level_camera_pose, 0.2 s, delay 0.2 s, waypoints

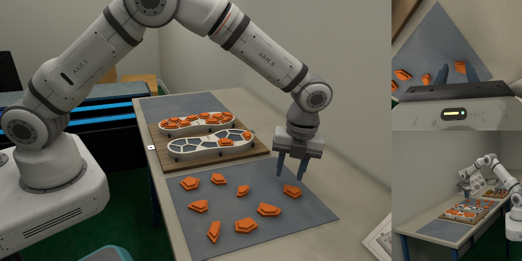R 252 420 518, 0 100 1, 96 0 -29, 41. Base. Camera 456, 1 50 87, 100 -2 0
R563605379500600501596500471041 B500500500

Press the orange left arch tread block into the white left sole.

R565607373500600500594500467041
